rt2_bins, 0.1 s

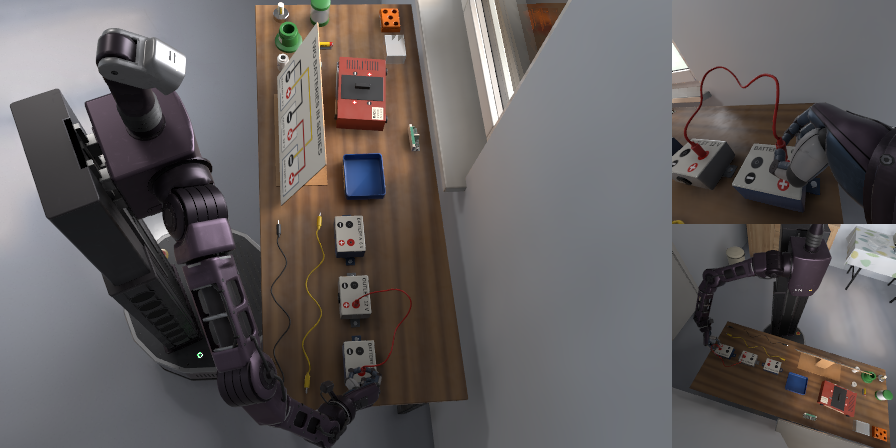R 293 -499 89, 36 69 -63, 89 -46 2, 3, tips 15 26 91, 15 46 92, 6 38 52, -9 36 47, -18 35 43. Base. Camera 57 -622 1503, 22 31 -92, 90 -43 7

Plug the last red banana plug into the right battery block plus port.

0 128 128 127 127 127 128 255 128 128 128 128 128 128 128 128 128 128 128 128 128 128 128 128 128 128
